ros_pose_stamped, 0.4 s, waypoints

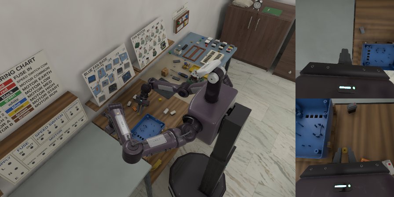R 584 50 60, -8 62 -78, 99 13 0, 18. L 512 375 237, 20 6 -98, -7 -99 -8, 0. Base. Camera -187 777 1440, 44 -48 -76, -78 -62 -6
right_pose: {position: {x: 0.5839, y: 0.0502, z: 0.0604}, orientation: {x: -0.624, y: -0.708, z: -0.219, w: 0.248}}
right_gripper: {position: 0.0185}
left_pose: {position: {x: 0.5119, y: 0.3752, z: 0.2370}, orientation: {x: -0.994, y: 0.041, z: -0.097, w: 0.037}}
left_gripper: {position: 0.0000}
base: {forward: 0.0000, left: 0.0000, turn_left: 0.000}

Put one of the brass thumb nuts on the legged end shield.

right_pose: {position: {x: 0.5883, y: 0.0505, z: 0.0668}, orientation: {x: -0.546, y: -0.802, z: -0.139, w: 0.198}}
right_gripper: {position: 0.0000}
left_pose: {position: {x: 0.5118, y: 0.3751, z: 0.2370}, orientation: {x: -0.994, y: 0.041, z: -0.097, w: 0.036}}
